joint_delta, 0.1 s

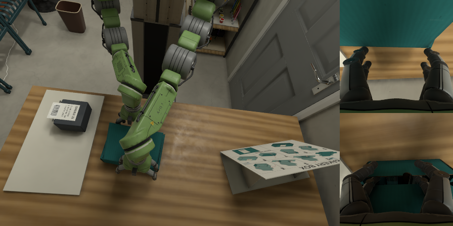R joints -22 -19 75 53 41 -127 -17, 497 -50 892, 15 -1 -99, 11 99 1, 80, tips 19 -48 147, 18 48 147, -18 48 147, -18 -48 147. L joints -20 47 32 15 30 -104 -44, 683 -7 917, 14 -1 -99, 10 99 1, 123, tips 19 69 147, 18 -70 147, -18 -70 147, -18 70 147. Torso joints 709. Base. Camera 780 26 1637, -44 10 -89, -5 99 13

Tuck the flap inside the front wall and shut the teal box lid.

R504510497489503499502501t500500500i500500500m500499499r500500500 L504399637517537426521482t500491499i500510499m500511499r500490499 B500500500
